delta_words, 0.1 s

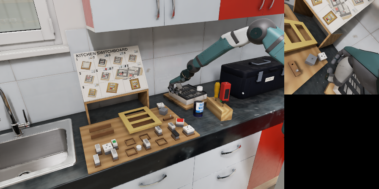R 180 511 1075, -1 100 1, -64 -1 77, 7, tips 17 31 107, 18 63 108, 6 43 74. Base. Camera 652, -2 42 91, 100 6 0

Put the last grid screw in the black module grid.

R left 15 up 6 near 40 ccw 3 tipright 1 close 1t500500500i500500500m500500500 B500500500
